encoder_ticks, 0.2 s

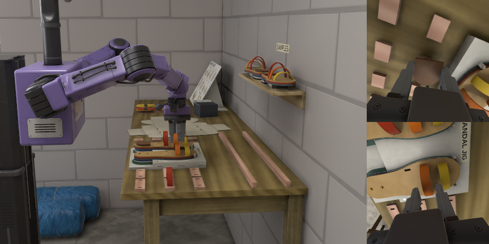R joints 113 10 65 89 -41 -85 5, 479 23 100, 0 0 -100, 100 -1 0, 30. L joints 125 48 39 104 -51 -74 71, 500 275 47, 0 0 -100, 17 -99 0, 49. Torso joints 685. Base. Camera 358 -1601 520, 9 97 -21, 100 -9 0
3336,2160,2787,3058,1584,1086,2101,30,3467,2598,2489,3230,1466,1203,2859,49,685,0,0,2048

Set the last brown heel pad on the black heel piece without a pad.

3367,2260,2772,3158,1565,1092,2092,30,3546,2603,2506,3256,1542,1118,2885,36,686,0,0,2048
